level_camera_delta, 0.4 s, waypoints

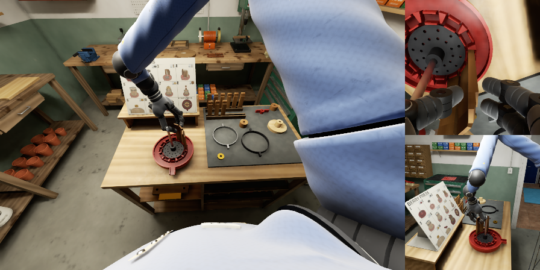R -138 521 492, 37 92 -11, 43 -6 90, 23, tips 0 -23 176, 15 22 178, -15 22 178. Base. Head -10 50. Camera 1539, 0 77 64, 100 0 0

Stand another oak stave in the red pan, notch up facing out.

R513405510500537500499t500500500i500500500m500500500
